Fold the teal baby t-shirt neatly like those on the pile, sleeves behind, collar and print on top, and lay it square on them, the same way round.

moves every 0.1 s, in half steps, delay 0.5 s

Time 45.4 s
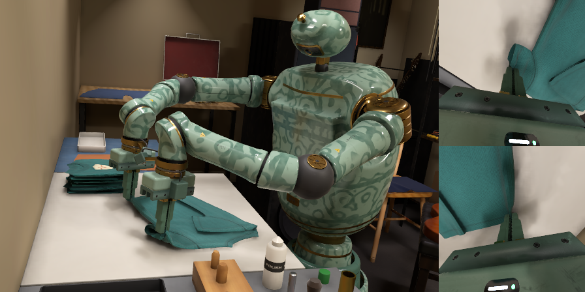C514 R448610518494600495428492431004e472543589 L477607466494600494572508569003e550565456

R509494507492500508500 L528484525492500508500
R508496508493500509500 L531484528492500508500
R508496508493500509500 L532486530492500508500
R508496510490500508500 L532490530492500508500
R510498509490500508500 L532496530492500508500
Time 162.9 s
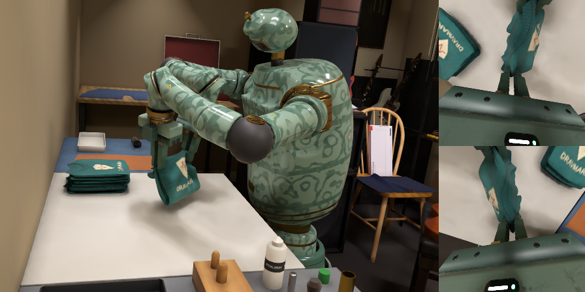C514 R483584539479597491418487556012e463529609 L466585517499598521582513444010e518548457

R483478518501482502500 L499478507501482502500
R483482518501482502500 L497482508501484502500
R482484518501484502500 L495486509501484502500
R482486518500486500504 L493486509503484501500
R480486519500484500500 L492486512501484502500
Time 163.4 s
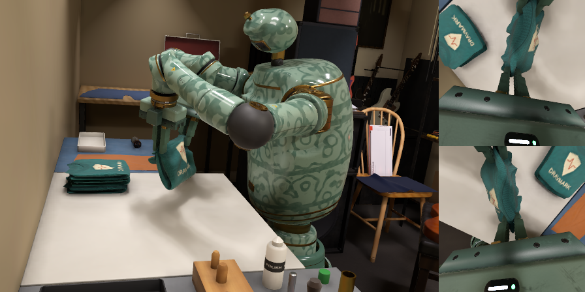C514 R479575542479597488412487545012e462524615 L466576518496598521589513456010e517542457

R477488518501484502500 L491488515501484502500
R476490521501484502500 L490490517501484502500
R474490521501484502500 L490490517501484502500
R474490521501484502500 L488490518501484502500
R474490521501486502500 L488492518501486502504
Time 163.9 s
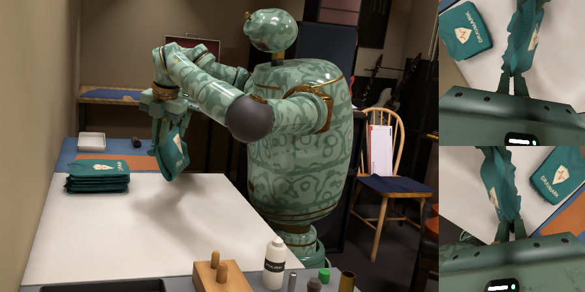C514 R474571547480597485406485531011e460521622 L464572521491597521594515469010e516539458

R473492520500486500500 L488492518501486502500
R473494520500484500500 L488494518501484502500
R473496520501484502500 L488496518501484502500
R473496520501484502500 L487496516498484501500
R473496518500484500500 L489496515498484501500
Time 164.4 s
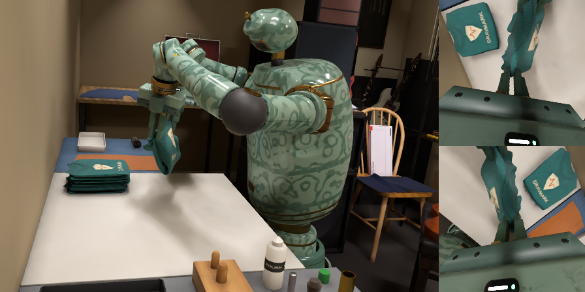C514 R467568553481597483403483516011e459520632 L461569526487597520597516485010e512535461

R471496518500484500500 L488496518500484500500
R471498518500484500500 L487498516500484500500
R472498516500484500500 L485498515500484500500
R469498515500486500500 L485496515501484502500
R469496515500486500500 L483498518501486502500
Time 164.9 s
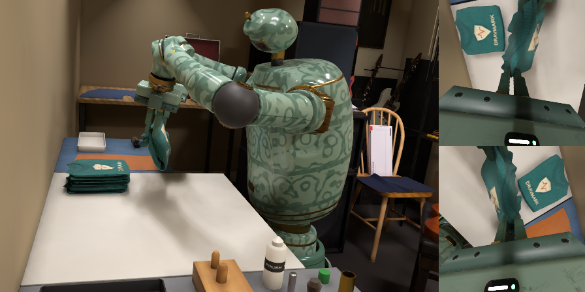C514 R459567557483597481402483501011e458520640 L457568530483597517598517499010e508533465

R469496515498484501500 L483498516500486500500
R469498515498484501500 L483498516500486500500
R471498514500486500500 L484498513500486500500
R476498510500488500500 L486498512500488500500
R480498508500490500500 L489498509501490502500
